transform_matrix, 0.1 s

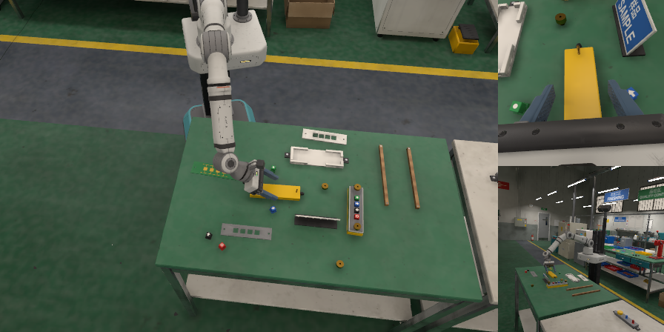R 779 97 42, 21 73 -65, 96 -28 -1, 74. Base. Camera 1420 -135 1206, -54 12 -83, 20 98 0
matrix: 0.184 0.961 0.208 0.779 0.621 -0.278 0.733 0.097 0.762 -0.005 -0.647 0.042; gripper: 0.074
base: 0.000 0.000 0.000

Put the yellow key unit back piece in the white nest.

matrix: 0.183 0.960 0.210 0.780 0.620 -0.279 0.733 0.100 0.763 -0.004 -0.647 0.025
